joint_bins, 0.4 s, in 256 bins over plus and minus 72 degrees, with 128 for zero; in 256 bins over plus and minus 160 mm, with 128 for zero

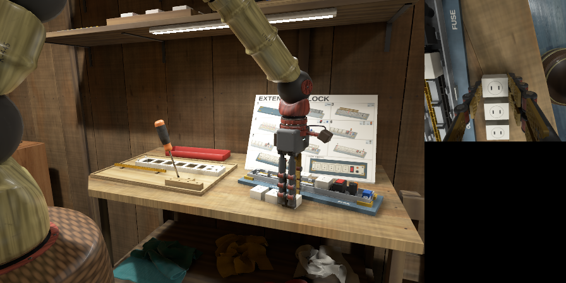R joints 21 24 30 80 0 45 -113, 620 -226 830, 1 -1 -100, -100 -3 -1, 45. Torso joints 140. Base. Camera -48 -530 1130, 74 64 -21, 65 -76 -2

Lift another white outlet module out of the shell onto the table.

128 128 128 128 128 129 128 115 128 128 128 128
